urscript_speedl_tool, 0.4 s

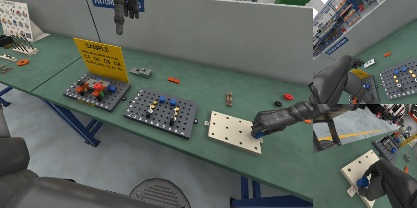R 436 499 242, 0 100 0, -100 0 3, 14, tips 15 26 124, 16 66 125, 6 44 70, -10 40 62, -21 40 56. L -75 115 378, 0 100 0, -20 0 -98, 96, tips 15 12 123, 21 -106 124, 4 -106 125, -13 -107 122, -28 -104 102. Base. Head 12 50. Camera 544, 0 77 63, 100 0 0

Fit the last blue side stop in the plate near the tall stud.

speedl(in_tool([-0.034, 0.087, -0.079, 0.00, 0.00, 0.37]), a=5) # right
rq_move(255) # right
set_thumb([-0.001, 0.003, -0.002]) # right
set_index([0.000, 0.000, 0.000]) # right
set_middle([0.000, 0.000, -0.009]) # right
set_ring([0.000, 0.002, -0.007]) # right
set_little([-0.002, 0.002, -0.007]) # right
speedl(in_tool([0.001, 0.001, 0.000, 0.00, 0.00, 0.00]), a=5) # left
rq_move(0) # left
set_thumb([0.000, 0.000, 0.000]) # left
set_index([0.000, 0.000, 0.000]) # left
set_middle([0.000, 0.000, 0.000]) # left
set_ring([0.000, 0.000, 0.000]) # left
set_little([0.000, 0.000, 0.000]) # left
set_base([0.000, 0.000, 0.000])
set_head([0.00, 0.00])
